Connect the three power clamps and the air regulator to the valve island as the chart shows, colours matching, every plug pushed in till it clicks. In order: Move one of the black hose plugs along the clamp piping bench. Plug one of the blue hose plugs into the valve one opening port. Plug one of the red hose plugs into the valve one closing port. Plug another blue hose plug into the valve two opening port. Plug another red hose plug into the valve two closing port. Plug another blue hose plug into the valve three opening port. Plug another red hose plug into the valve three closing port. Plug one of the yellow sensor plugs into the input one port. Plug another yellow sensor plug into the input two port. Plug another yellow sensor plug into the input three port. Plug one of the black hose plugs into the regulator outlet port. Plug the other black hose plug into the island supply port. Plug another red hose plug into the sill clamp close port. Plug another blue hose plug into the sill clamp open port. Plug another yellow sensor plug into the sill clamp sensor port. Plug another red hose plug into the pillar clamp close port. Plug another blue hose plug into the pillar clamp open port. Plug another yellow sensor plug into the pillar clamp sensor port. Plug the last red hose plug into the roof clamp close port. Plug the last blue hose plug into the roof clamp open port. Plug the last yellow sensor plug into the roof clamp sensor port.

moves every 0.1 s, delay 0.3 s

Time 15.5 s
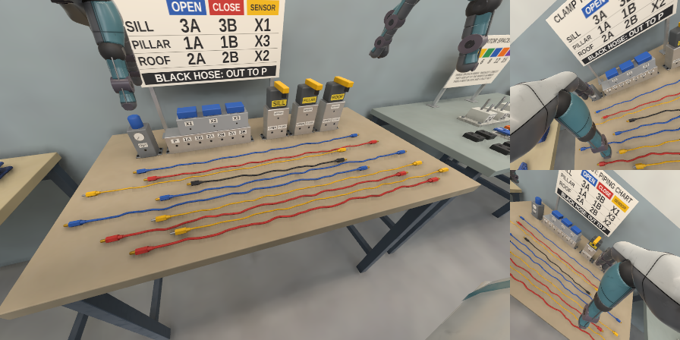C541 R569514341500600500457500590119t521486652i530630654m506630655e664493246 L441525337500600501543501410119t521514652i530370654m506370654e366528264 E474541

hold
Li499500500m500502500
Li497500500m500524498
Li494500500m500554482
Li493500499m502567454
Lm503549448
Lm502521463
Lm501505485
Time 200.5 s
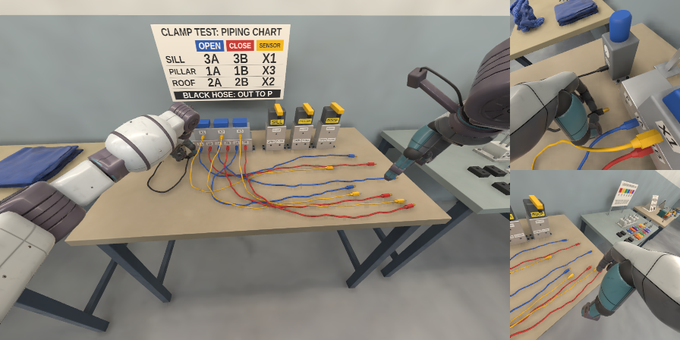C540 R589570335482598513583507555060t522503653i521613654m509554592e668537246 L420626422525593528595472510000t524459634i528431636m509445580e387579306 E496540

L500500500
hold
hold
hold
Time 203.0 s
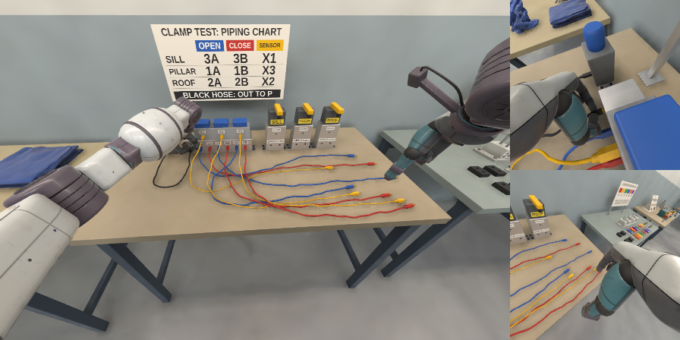C540 R589570335482598513583507555060t522503653i521613654m509554592e668537247 L419625435524593528595472510000t523458633i527431637m509444580e397575313 E496540

L499499508
L499499507
hold
hold
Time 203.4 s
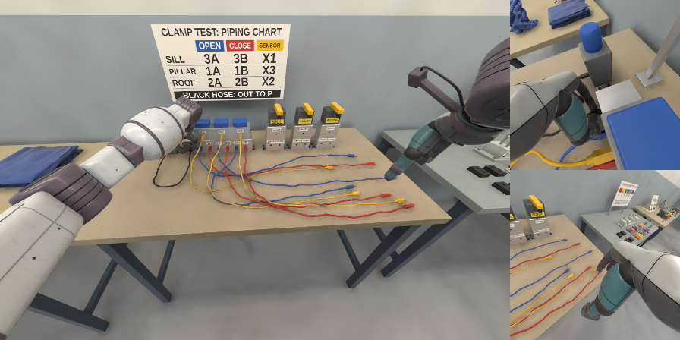C540 R589570335482598513583507555060t522503653i521613654m509554592e668537247 L419626437524593528595472510000t522457633i528431637m509444579e399574314 E496540

hold
L499499505t503490496i502511494
L499499504t501500500i500501500
Lt501501500i500499500
L500499502t501501500
Lt501501500i500498500
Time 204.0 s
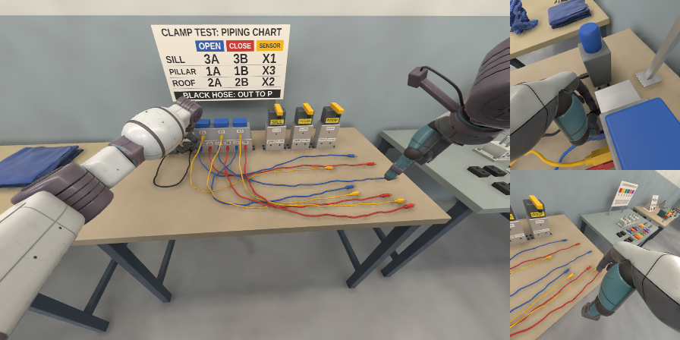C540 R589570335482598513583507555060t522503653i521613654m509554592e668538247 L419626438524593529595472510000t521457633i528431637m509444579e399574315 E496540

L500499498t500502500
L498493495t500505500i499494500m500500501
L497486491t501508500i498490498m500501506
L495478482500502501500t502508500i498490498m500502509
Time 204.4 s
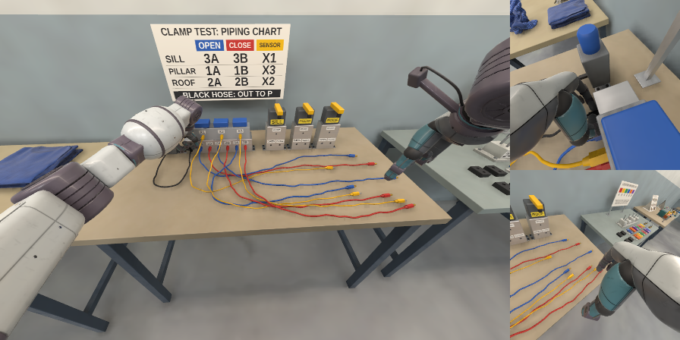C540 R589570335482598513583507555060t522503653i521613654m509554592e668537246 L419625438524593529595472510001t521458633i528429637m509444579e400574314 E496540

L495473473499504502500t502505500m500502509e468493484
L495468464499507503500t502501500m500500507
L496464460499510503500t501498500m500499505
L497464457499512504500
